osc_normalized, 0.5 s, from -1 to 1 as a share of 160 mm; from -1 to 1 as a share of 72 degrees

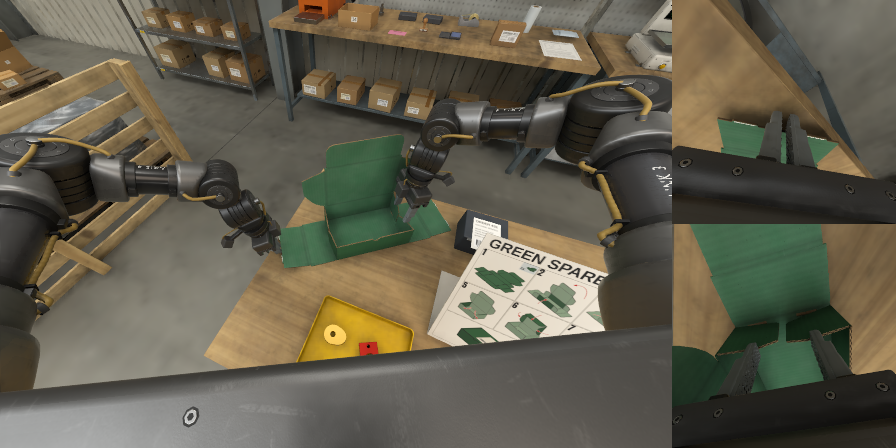R 550 -249 83, 0 7 -100, -99 -15 -1, 60. L 486 142 20, 4 -21 -98, 98 18 0, 7. Base. Head -5 55. Camera 117 -4 649, 57 -5 -82, -9 -100 0

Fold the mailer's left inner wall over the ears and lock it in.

[0.000, -0.002, 0.000, -0.004, 0.000, 0.000, -0.13, 0.039, -0.206, 0.088, -0.051, -0.010, -0.004, 0.84, 0.000, 0.000, 0.001, 0.000, 0.000]
